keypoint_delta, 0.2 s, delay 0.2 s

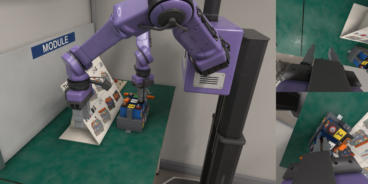R 34 498 954, 0 100 0, -86 0 -50, 9. L -177 422 640, 0 100 0, 18 0 98, 46. Base. Camera 1435, 1 44 90, 100 -3 0

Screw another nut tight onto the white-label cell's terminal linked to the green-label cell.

R490500500498500473505500525 L500500500 B500500500
